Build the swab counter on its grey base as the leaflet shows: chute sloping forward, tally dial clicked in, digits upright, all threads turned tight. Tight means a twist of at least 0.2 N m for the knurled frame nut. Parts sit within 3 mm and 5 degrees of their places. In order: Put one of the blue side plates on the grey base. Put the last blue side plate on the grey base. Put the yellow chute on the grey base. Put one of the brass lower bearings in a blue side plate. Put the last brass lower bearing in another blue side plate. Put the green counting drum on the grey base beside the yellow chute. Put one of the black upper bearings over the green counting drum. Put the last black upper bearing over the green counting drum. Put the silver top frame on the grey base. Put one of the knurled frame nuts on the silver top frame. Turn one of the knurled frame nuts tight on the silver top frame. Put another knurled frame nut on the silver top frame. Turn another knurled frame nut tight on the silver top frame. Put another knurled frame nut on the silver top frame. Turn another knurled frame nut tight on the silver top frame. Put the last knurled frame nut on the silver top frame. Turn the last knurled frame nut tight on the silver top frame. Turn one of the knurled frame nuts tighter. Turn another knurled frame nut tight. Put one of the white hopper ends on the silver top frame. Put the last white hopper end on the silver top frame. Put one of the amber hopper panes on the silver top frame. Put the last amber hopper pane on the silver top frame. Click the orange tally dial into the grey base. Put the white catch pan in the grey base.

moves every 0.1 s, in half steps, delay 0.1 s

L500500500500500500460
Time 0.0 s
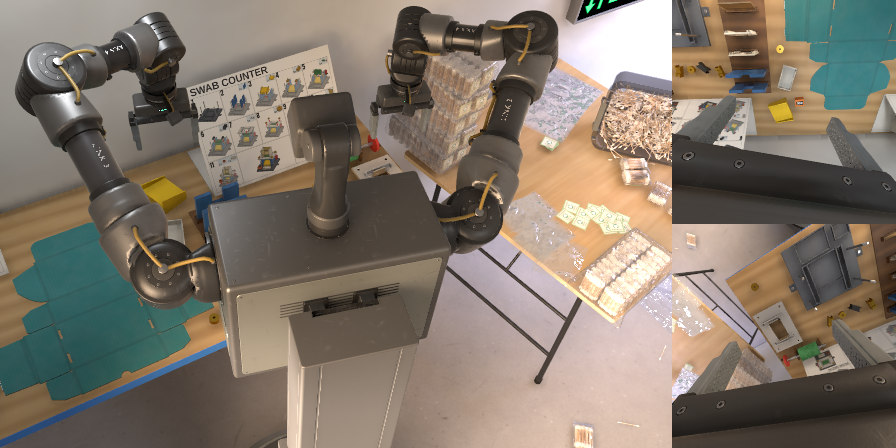C550 R552802576500600500403500474110e604717548 L424794552500600500403500474110e392711502

L505514503500508500460e506502506
L515536511500520500460e514510515
L526568519500538500460e523528532
L538594526500556500460e533546544
L542610531500570500460
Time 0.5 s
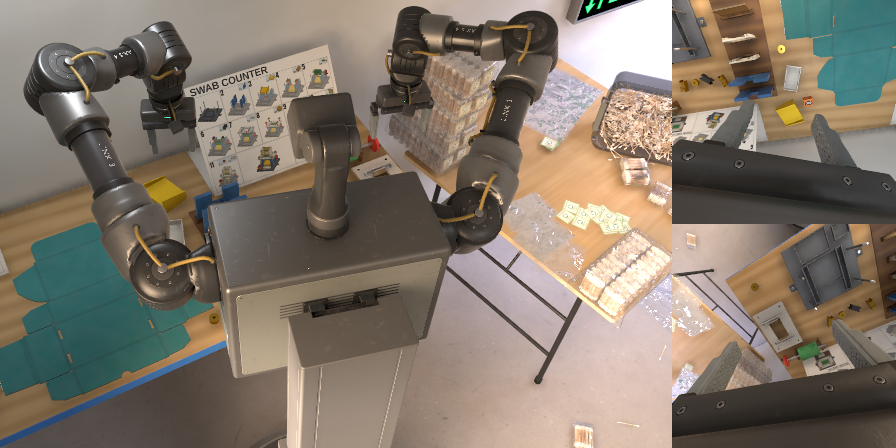C550 R552802576500600500403500474110e604717548 L428806556500600500400500498056e396716508

L546614533500574500473
L546616533500576500500
L547616531503576499500
L547616531503576499500
L546616533503576499500e555592536
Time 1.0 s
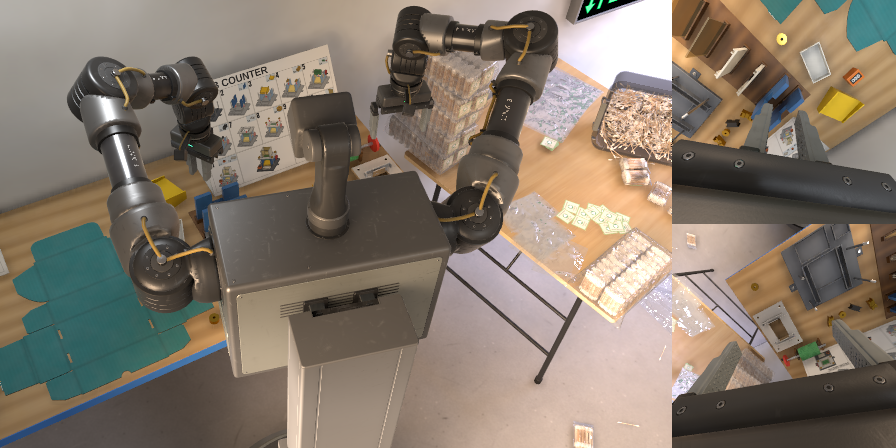C550 R552802576500600500403500474110e604717548 L440835564500600499419500559029e410734520

L544612532502568501500e556598532
L540602527500556500500e556596523
L531582522500538500500e549580514
L521558516503520499500e530560508
L513534510e515538502
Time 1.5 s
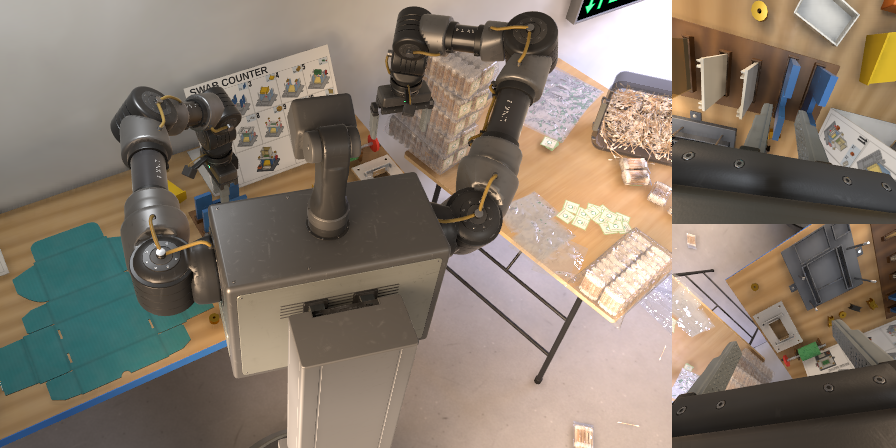C550 R552802576500600500403500474110e604717548 L448858570500600499450501587029e422755525

hold
hold
L500500500500500500500
hold
hold
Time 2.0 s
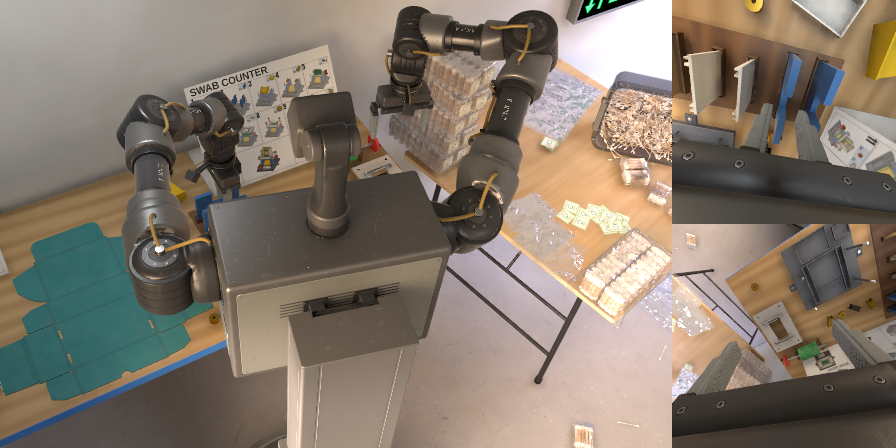C550 R552802576500600500403500474110e604717549 L449860571500600500451500587029e423757525

L499524502
L497550501
L497570501
L499574502e525568493
L502564501e523562492
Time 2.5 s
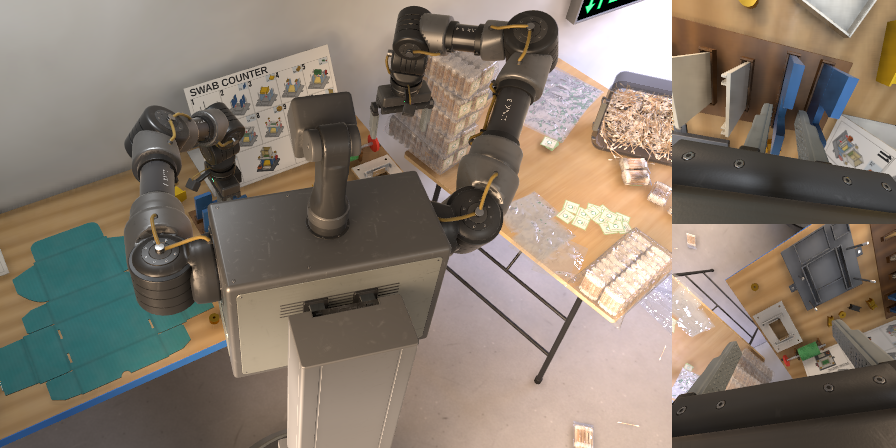C550 R552802576500600500403500474110e604717548 L449872571500600500451500587029e427767524

L501546498
L500522500
hold
hold
hold
L498500499500500500472
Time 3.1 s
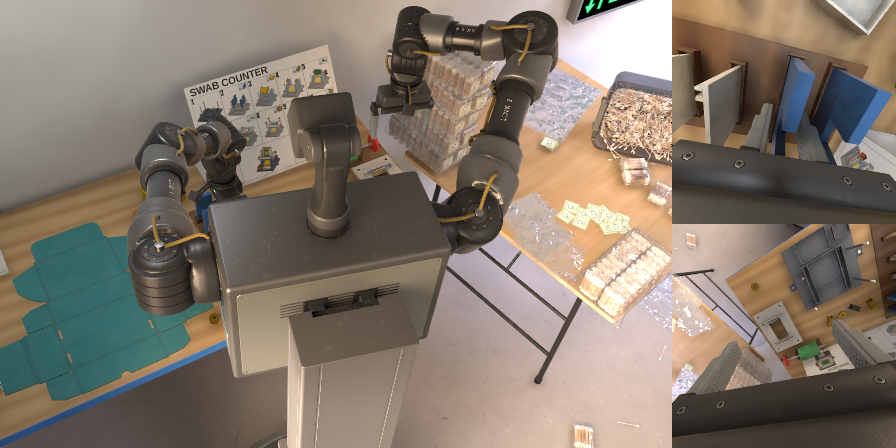C550 R552802576500600500403500474110e604717548 L449878571500600500451500587029e430773524

hold
hold
hold
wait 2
L500490500
L503474499
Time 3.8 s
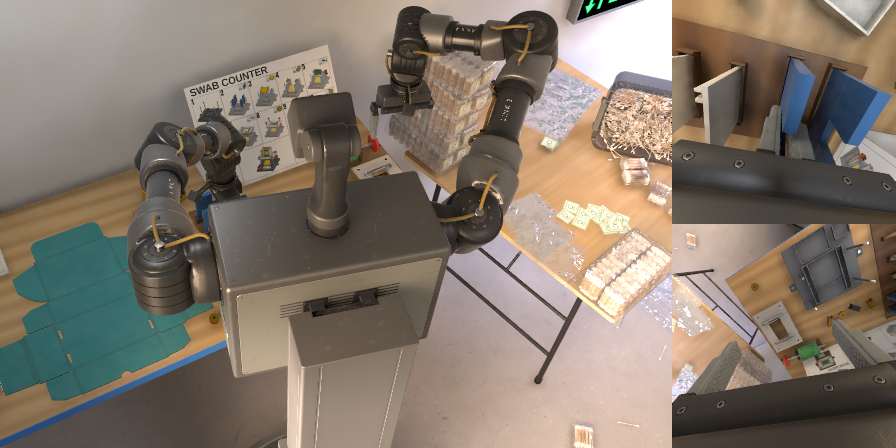C550 R552802576500600500403500474110e604717548 L449878571500600500451500587009e429773524

L506450497500502500500
L516428488500508500500
L532410477500518500500
L554398462500532500500
L571398448498548499500e496412507
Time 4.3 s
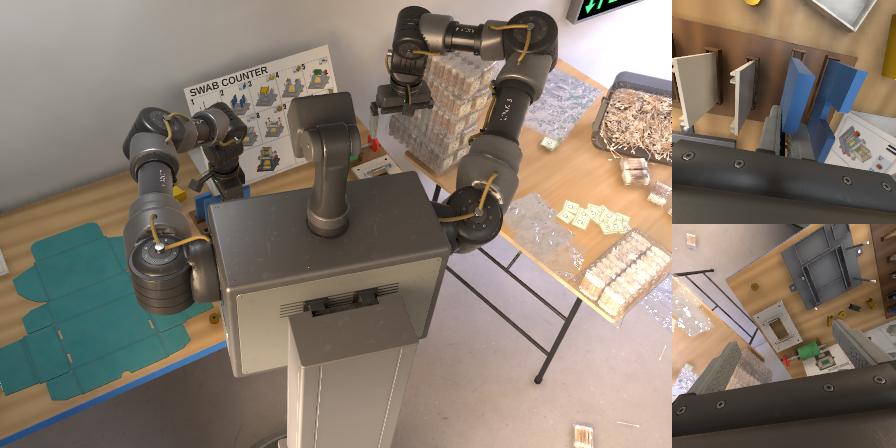C550 R552802576500600500403500474110e604717548 L453863568500600501458500591009e423759525

L584410437497558501500e517418507
L594422432497564501500e533426507
L598432429499568502500
L597430431498568499500
L601432428498570499500
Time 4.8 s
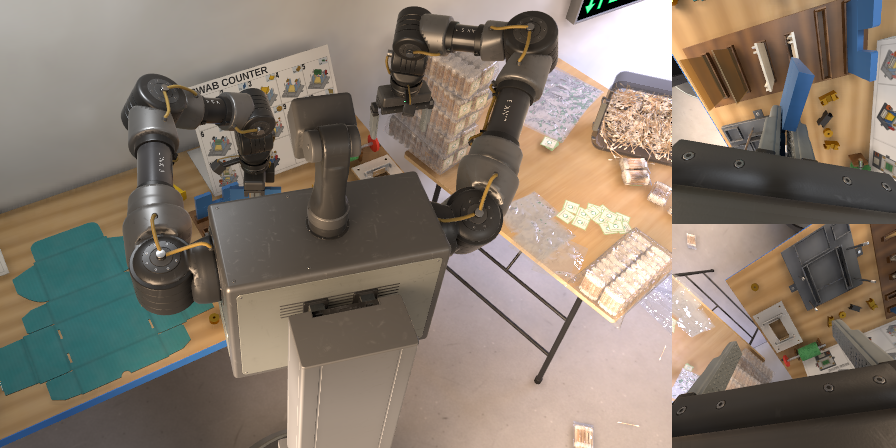C550 R552802576500600500403500474110e604717548 L475842553499600501508499600009e430741526

L599432427498570499500
L598432429500568500500
L596434433500562500500e577440491
L588440438497552501500e574444487
L572450447497538501500
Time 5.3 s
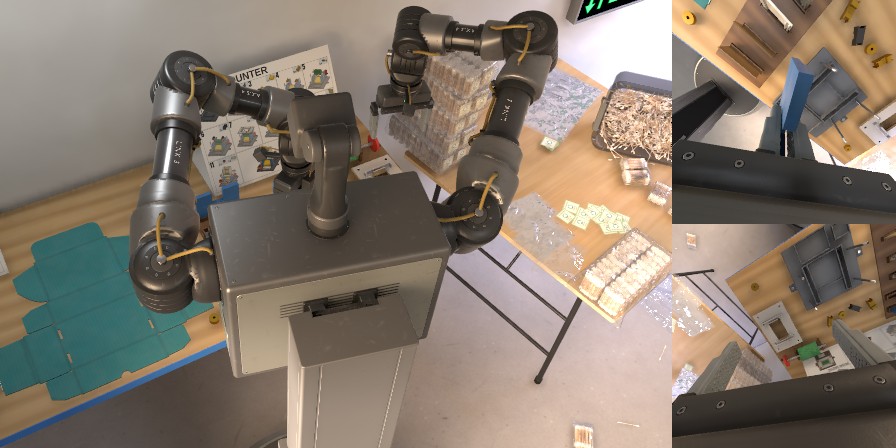C550 R552802576500600500403500474110e604717548 L499825536500600501560500580009e447726525

L552462461500520500500
L532476477501508498500
hold
hold
L500500500
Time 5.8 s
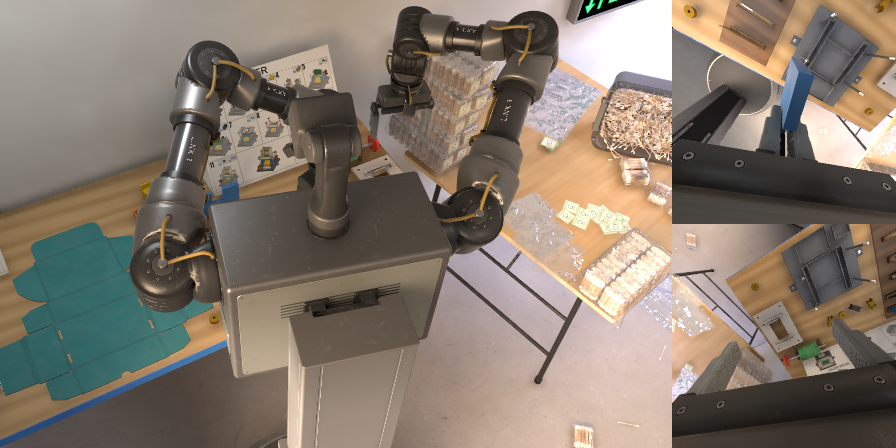C550 R552802576500600500403500474110e604717548 L509819529500600500571500571009e453723523

hold
hold
hold
B504500497
B514500488
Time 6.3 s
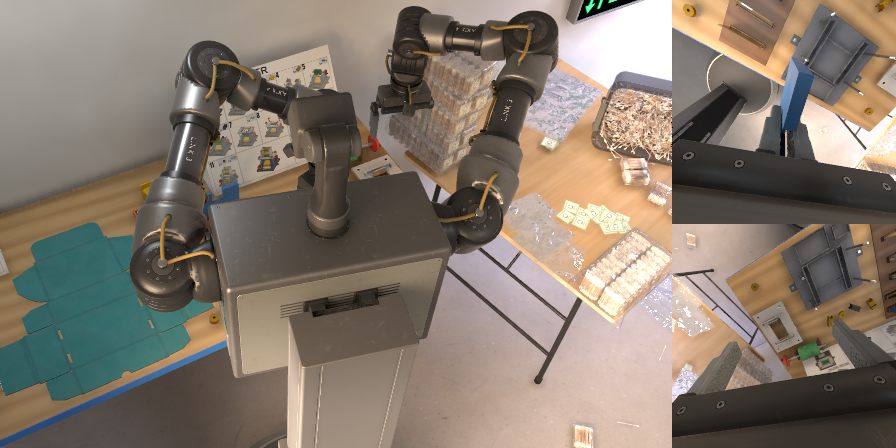C550 R552802576500600500403500474110e604717549 L509819529500600500571500571009e454723524

B528499476
R501504507 B541499465
R503506511 L503504511497500501500 B552498457
R504506509 B557498452
B559497451
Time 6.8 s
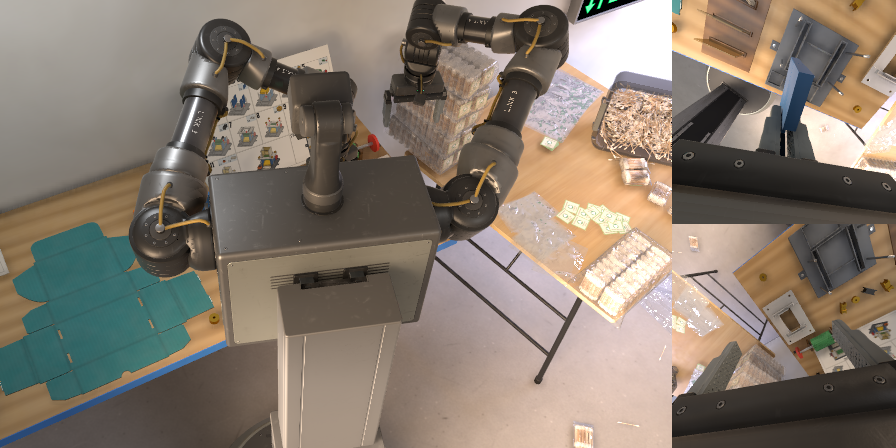C550 R564802589500600500401500486110e614717557 L516819547500600500578500562009e462723552

B556498453
L500496496 B547498461
B535499470
R497496494 B521499482
R495494493 L495496493
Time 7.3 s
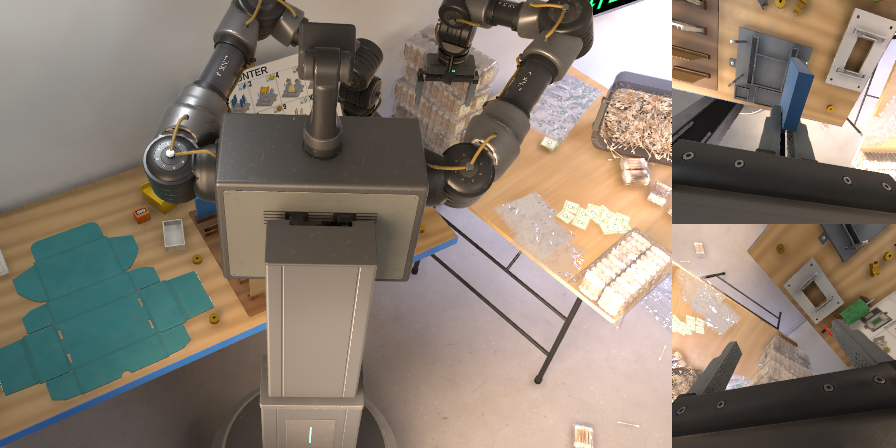C550 R582803605500600499400500500110e625717564 L528819571500600499586501550009e474723579

R493494492
hold
hold
hold
hold
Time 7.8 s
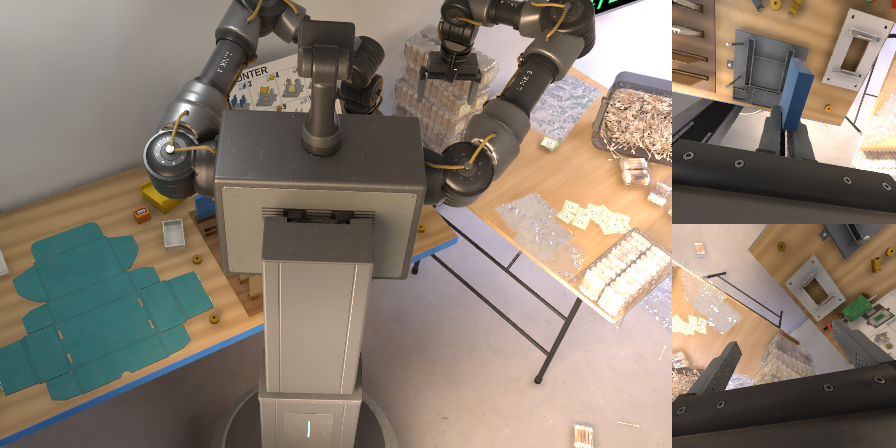C550 R582802604500600500400500501110e625717565 L528819570500600500587500550009e473723580

L502500501
hold
hold
hold
hold
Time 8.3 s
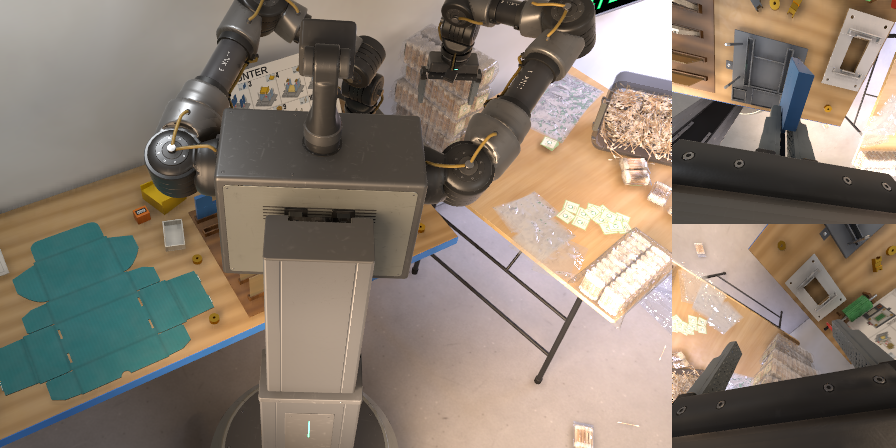C550 R582802604500600500400500501110e625717565 L528819570500600500587500550009e473723580

R502504501 L502502501
R500512500e500512500 L500512500e500512500
R498526499e500528500 L498526499e500528500
R498542499e499544502 L498542499e500542500
R500556500e501552503 L500554500e502552501
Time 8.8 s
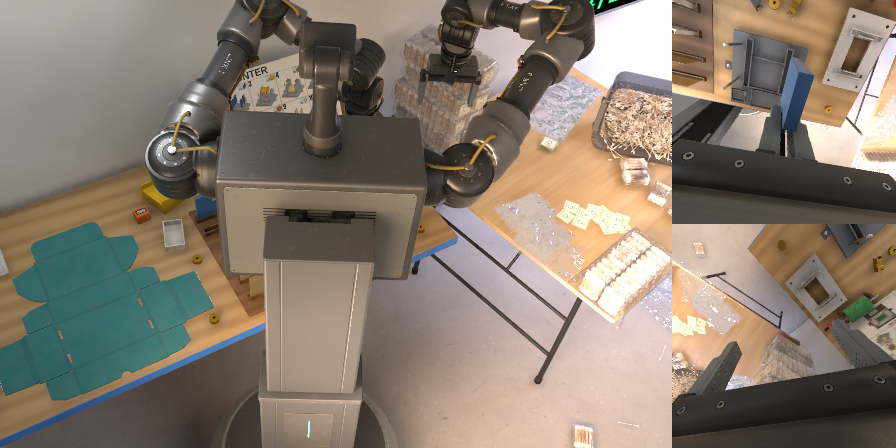C550 R582806605500600500400500501110e625722565 L528823570500600500587500550009e473728580

R500556500e501550503 L502554501e502552501
R500548500e500546500 L500548500e500548500
R500542500e500544500 L498544499e500544500
R500540500e500542500 L499540497e500542500
R498540499e500542500 L498538499e500540500
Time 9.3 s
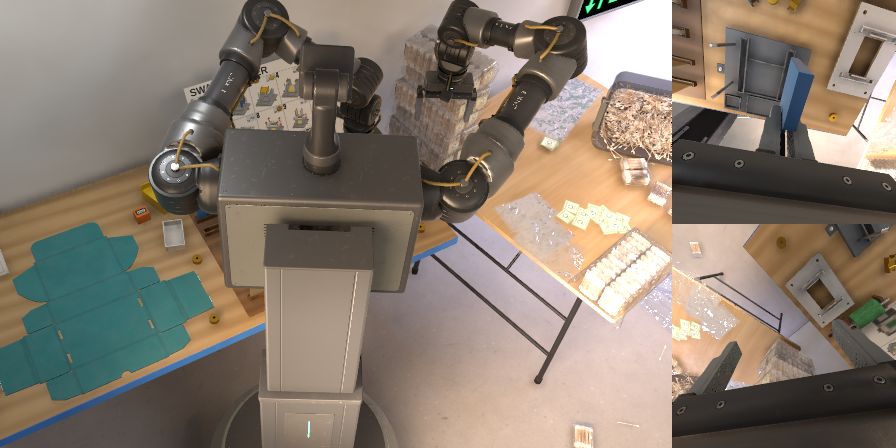C550 R582819605500600500400500501110e625734565 L528835571500600500587500550009e474740580

R500540500e500542500 L500540500e500540500
R500538500e501540498 L500538500e498538499
R500526500e500532496 L500526500e498532496
L500510500
hold
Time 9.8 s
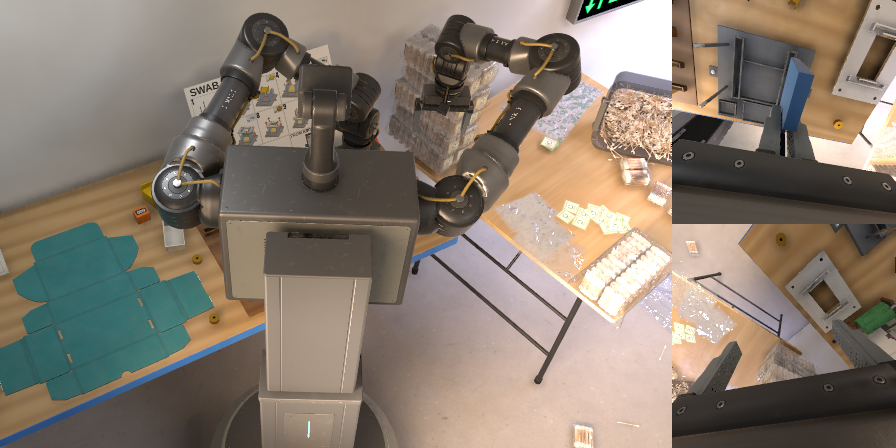C550 R582827605500600500400500501110e625742565 L528844571500600500587500550009e473748580

L498498499
hold
R500504500
hold
L500518500
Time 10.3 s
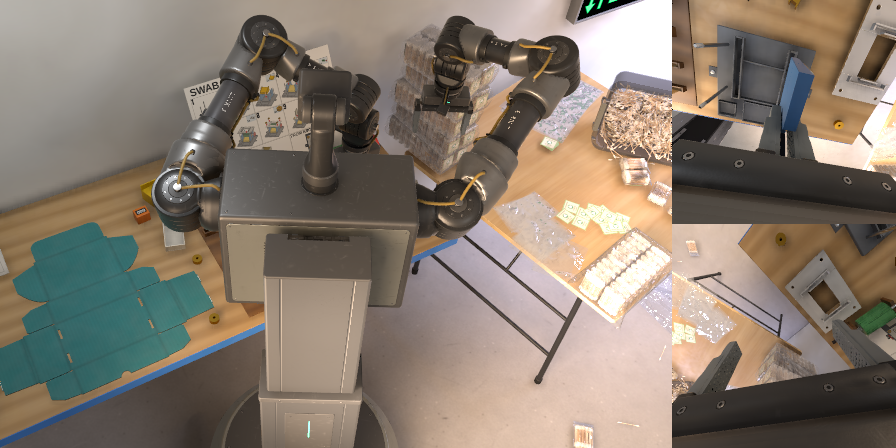C550 R582827605500600500400500501110e625742565 L528844571500600500587500550009e473748580

L503544499
L503568499
L503580499
L503584499
L503584499501500498500
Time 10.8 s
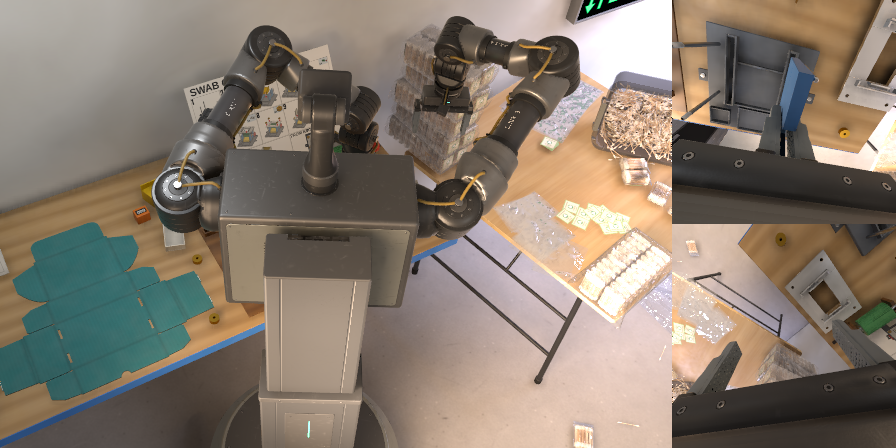C550 R582827605500600500400500501110e625742565 L529858571500600500587501550009e477760581

L503570499
L500554500e513536498
L502536501e507526499
L500526500e503530499
L500522500e495532504
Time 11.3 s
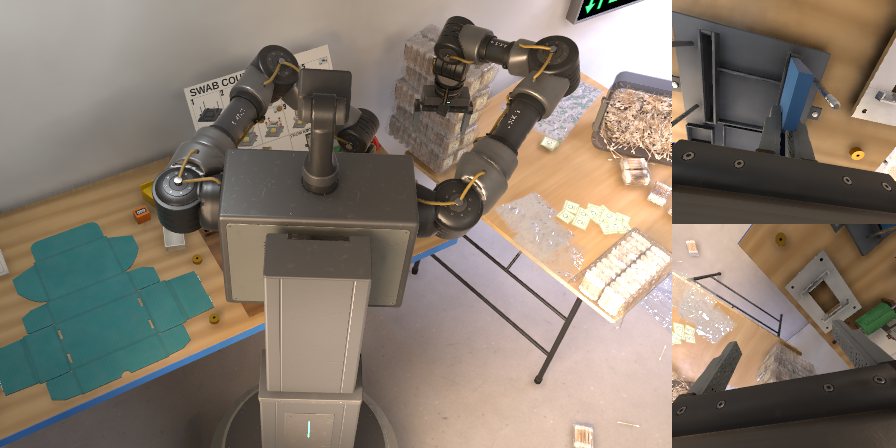C550 R582827605500600500400500501110e625742565 L529872571500600500587500550009e479770582

L500522500e495534504
R500498500 L500514500
hold
L500502500
hold
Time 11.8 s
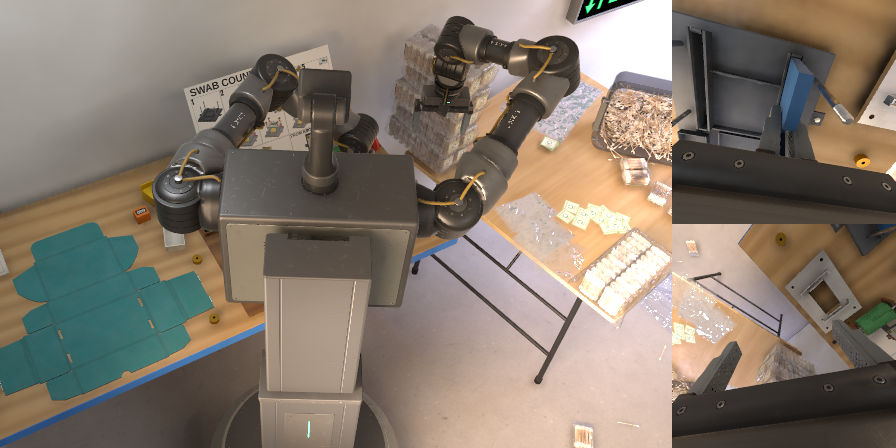C550 R582827605500600500400500501110e625742565 L529875571500600500587500550009e478775582

hold
L500504500500500500519
hold
hold
hold
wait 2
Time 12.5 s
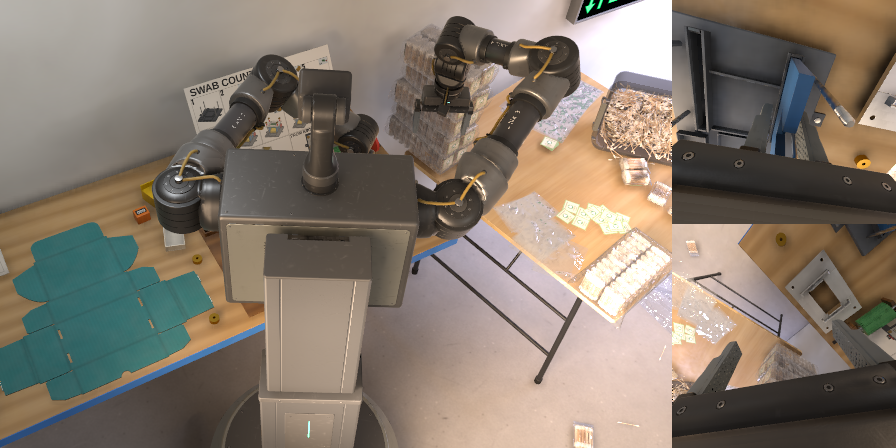C550 R582827605500600500400500501110e625742565 L529876571500600500587500550028e478775582

L498492499
L500474500
L500454500
L500442500
L497440498
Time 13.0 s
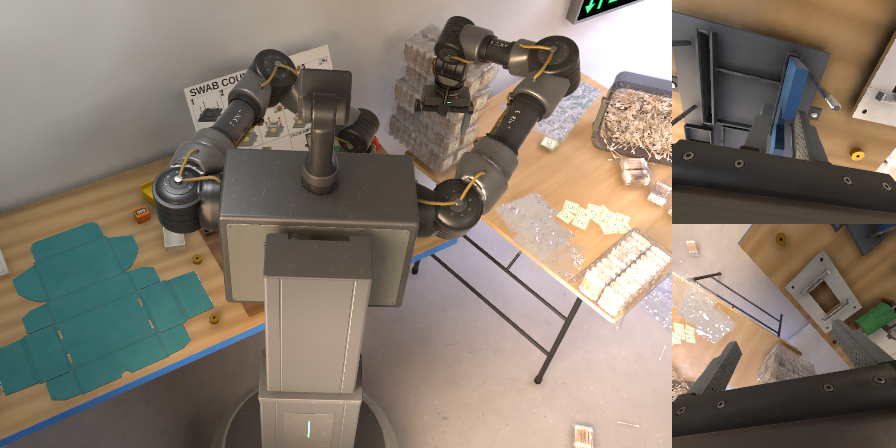C550 R582827605500600500400500501110e625742565 L529868571501600500587500550028e477770582

L493440501500498500500
L483446502500492500500
L455462507500478500500
L428478517500462500500
L404494535499440502500e407494525
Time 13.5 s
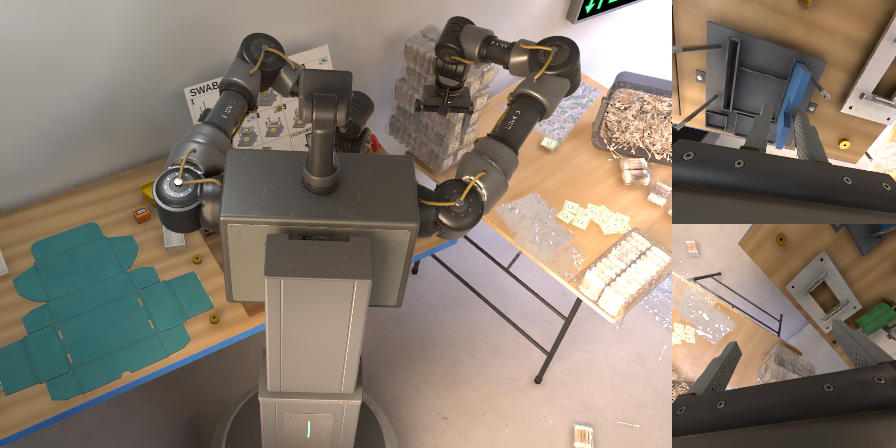C550 R582827605500600500400500501110e625742565 L521857572501600500579499561028e467762585

L389502550499426502500
L381504552499420502500
L376504544500420500500
L372504535500424500500
L371504525500428500500e368502494
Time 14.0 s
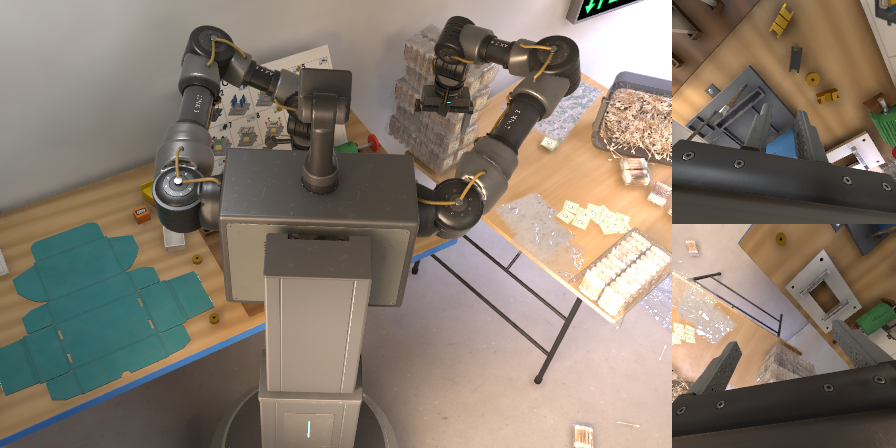C550 R582827605500600500400500501110e625742565 L492858583500600500525500597028e437764589

L368504517499430502500e373500485
L369504508499432502500e373502476
L370502502500434500500e375504466
L372504494500436500500
L383504487500448500500
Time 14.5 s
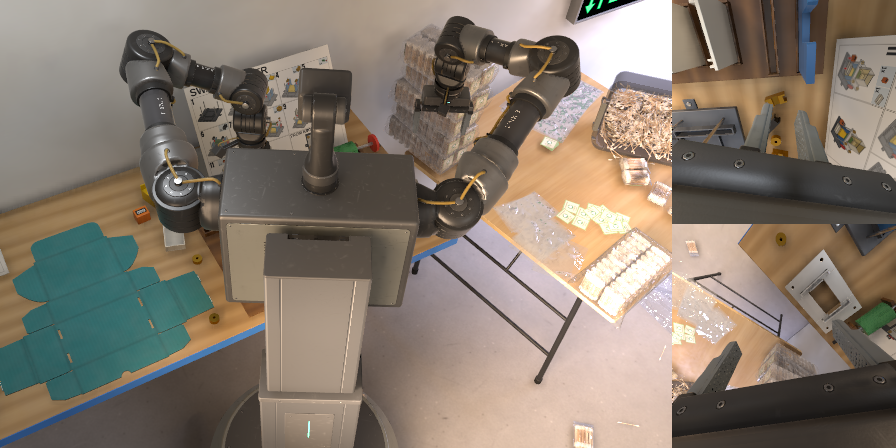C550 R582827605500600500400500501110e625742565 L460859585500600500467500595028e405764582

L400506482499462502500
L425506483499478502500
L451506488
L476504493
L492502498
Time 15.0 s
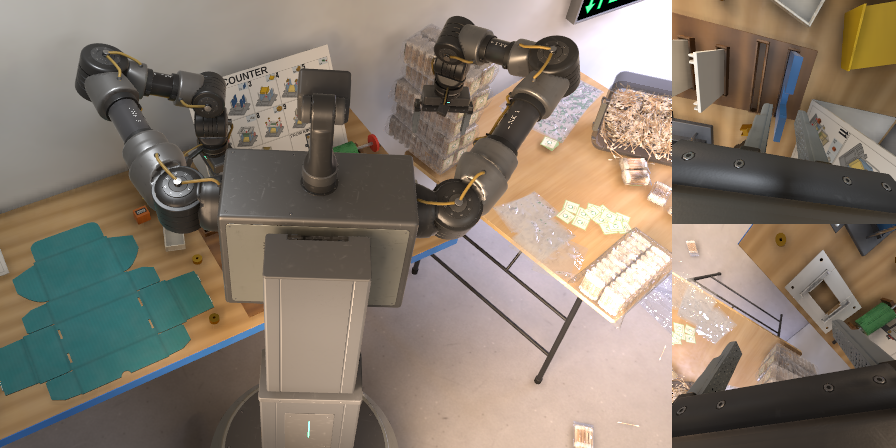C550 R582827605500600500400500501110e625742565 L443860582500600500450500587028e389766574

L500500500500500500500
L500500500
hold
L500518500
L502542501
L502564501e507542508
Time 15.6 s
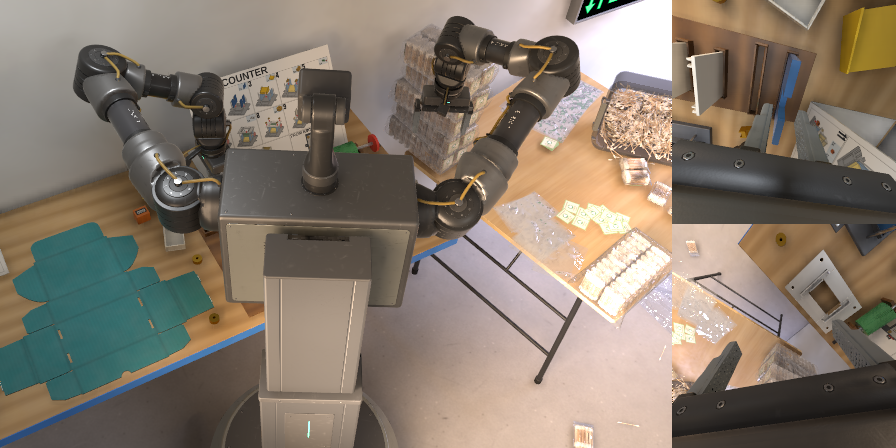C550 R582827605500600500400500501110e625742565 L443862582500600500450500587028e389769574

L502574501e508548509
L499566502
L498552499
L498530499
hold
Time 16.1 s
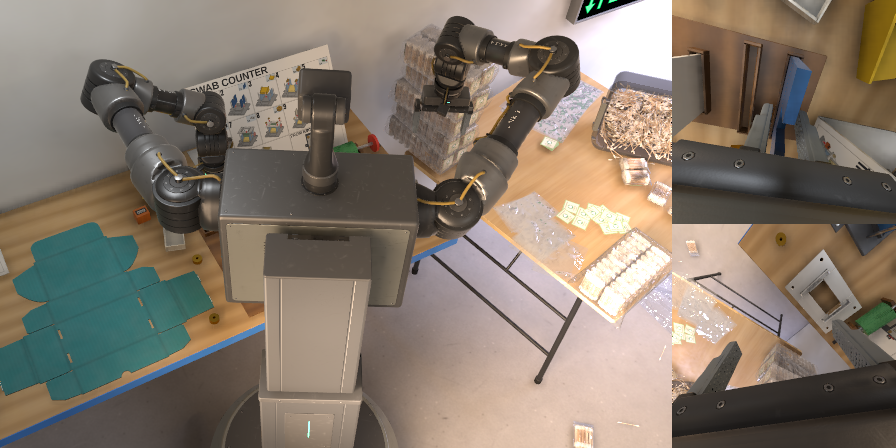C550 R582827605500600500400500501110e625742565 L443878582500600500450500587028e390779575

hold
hold
hold
L500500500500500500472
hold
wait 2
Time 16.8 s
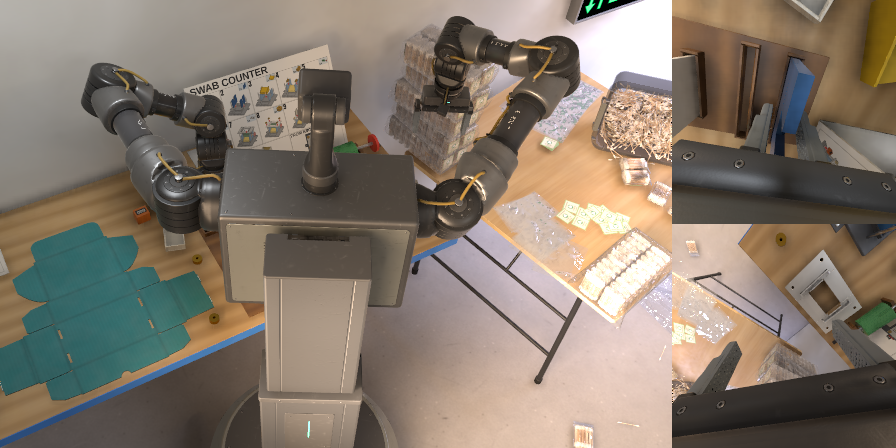C550 R582827605500600500400500501110e625742565 L443878582500600500450500587018e390779575

hold
hold
hold
L501488498
L503472499
L509450500500504500500
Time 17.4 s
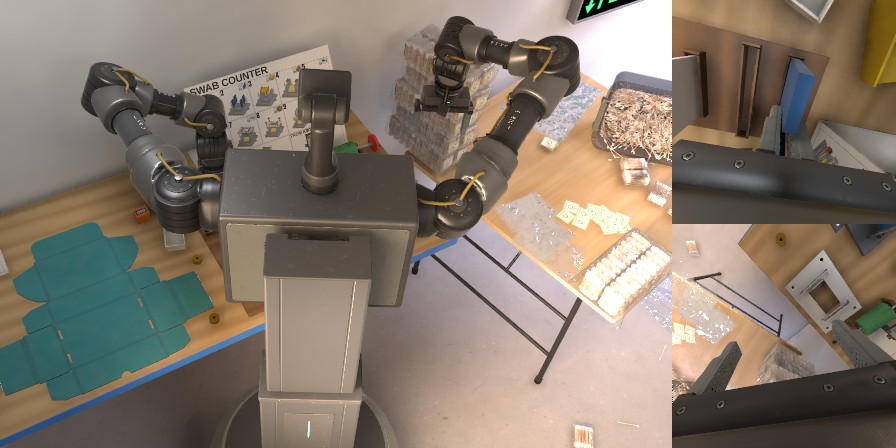C550 R582827605500600500400500501110e625742565 L443876582500600500451500587009e390778575

L521432500500510500500
L549422498500532500500
L581422495500556500500e573436534
L601424488499570502500e596434541
L608426483500576500500e606434535
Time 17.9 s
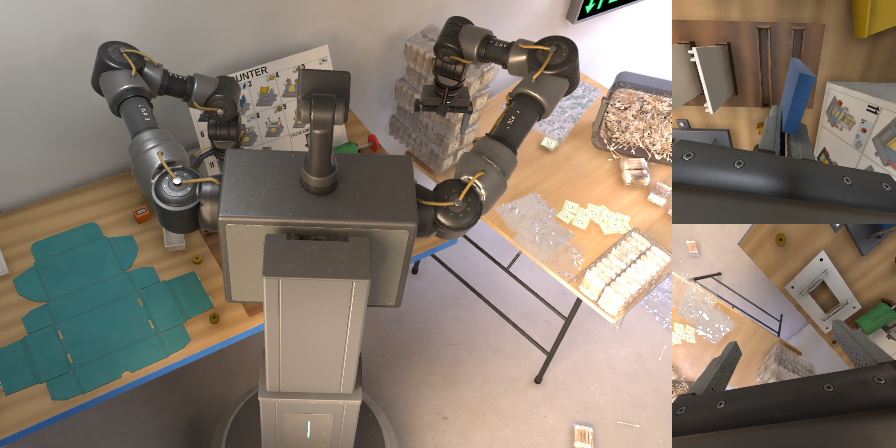C550 R582827605500600500400500501110e625742565 L457858581500600500481500598009e402764581

L609428474500578500500e617420525
L606432468500578500500e616416515
L607448457500578500500e619438510
L612468449498584499500e622466507
L613488440498588499500
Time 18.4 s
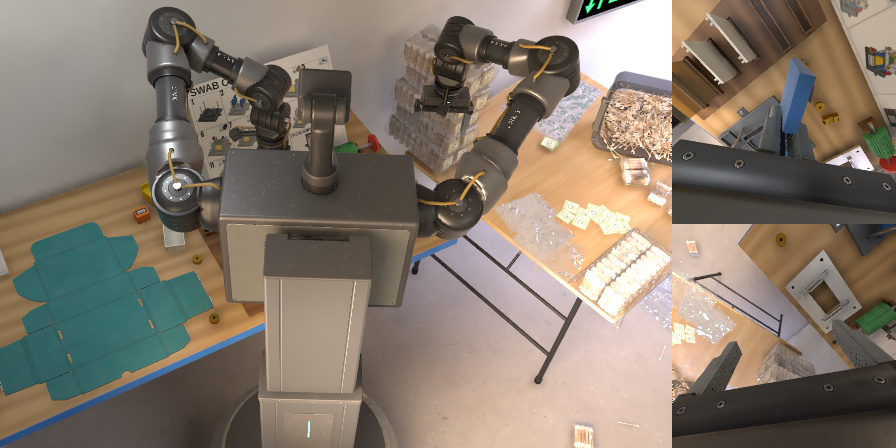C550 R582827605500600500400500501110e625742565 L484844572500600500548500588009e431748585

L610502436500590500500
L589536440500574500500
L564576451500550500500
L537600468499524497500
L524602479
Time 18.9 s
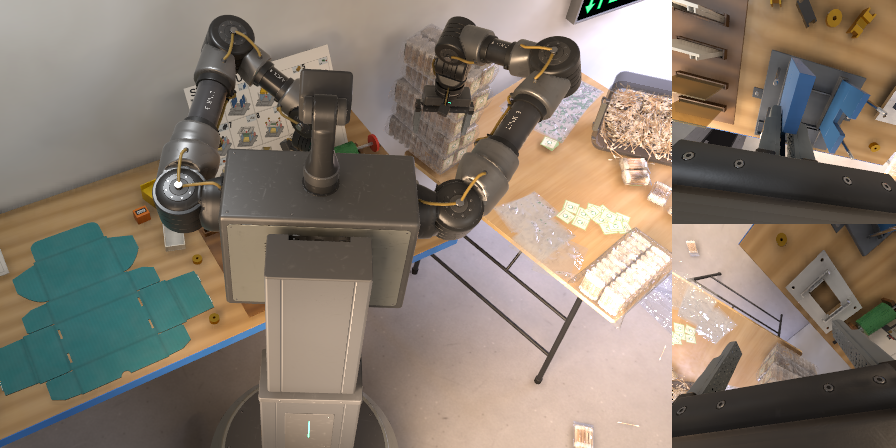C550 R582827605500600500400500501110e625742565 L504856559499600500587501550009e458758587

L514584487501502498500
L509562492
L505536496
L499516497500498500500
hold
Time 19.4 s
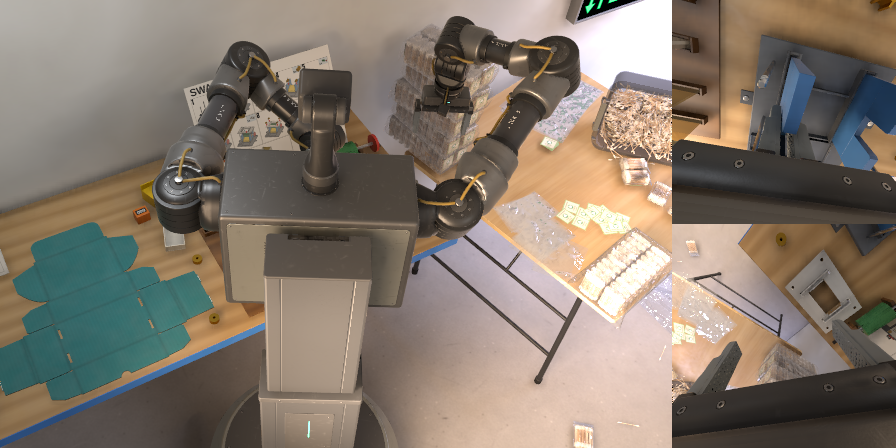C550 R582827605500600500400500501110e625742565 L506870557500600500587500549009e463771587

hold
L500498500
hold
hold
hold
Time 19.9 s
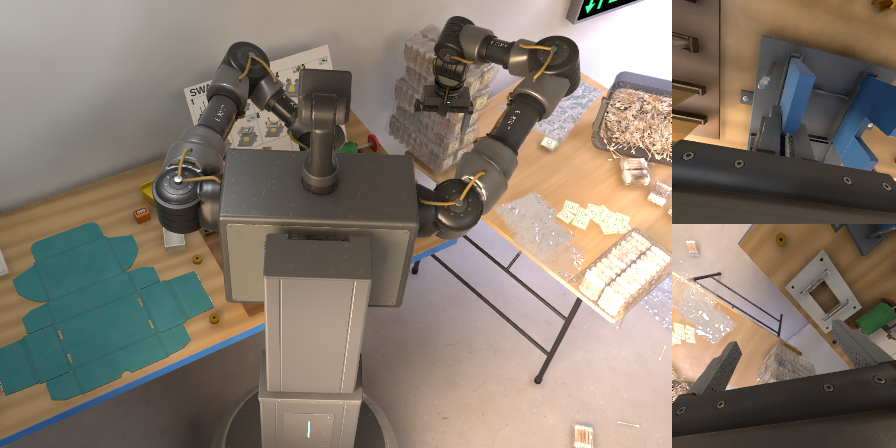C550 R582827605500600500400500501110e625742565 L506870557500600500587500550009e463771587

L500498500
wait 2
L500508500
L500518500
L500524500
L500522500
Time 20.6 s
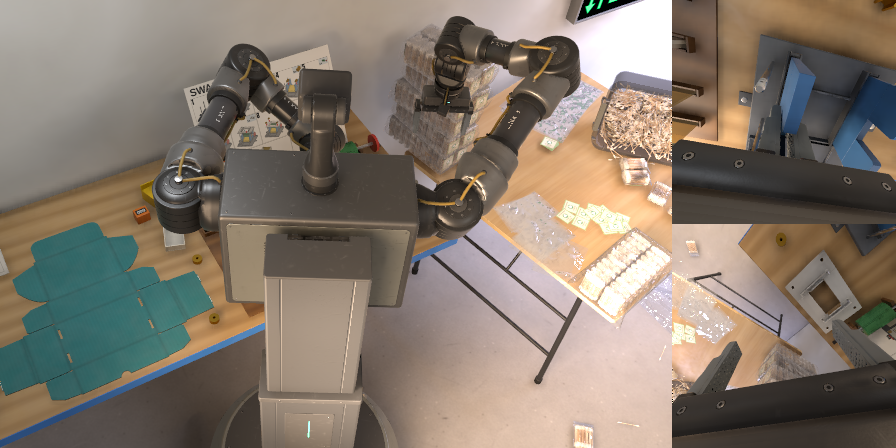C550 R582827605500600500400500501110e625742565 L506873557500600500587500550009e463774587

L499520502
L500518500
hold
hold
L500500500
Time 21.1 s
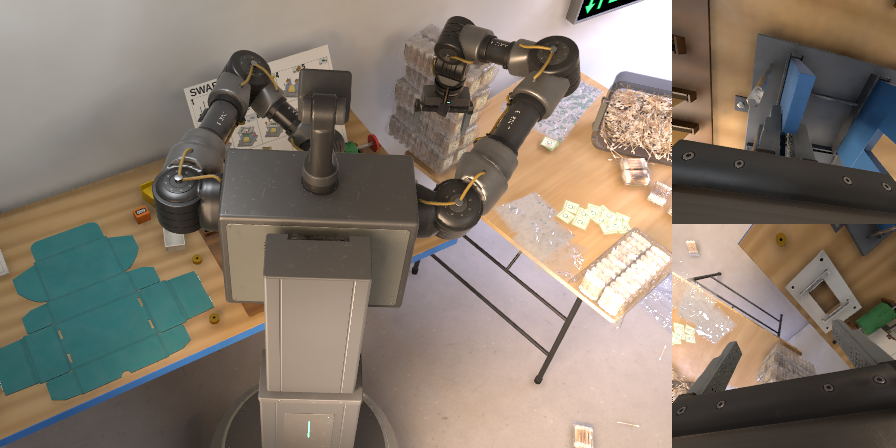C550 R582827605500600500400500501110e625742565 L506876557500600500587500550009e463777587

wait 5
L497500501
hold
hold
L500500500
hold
L500500500500500500540
L500500500500500500540
L500498500500500500540
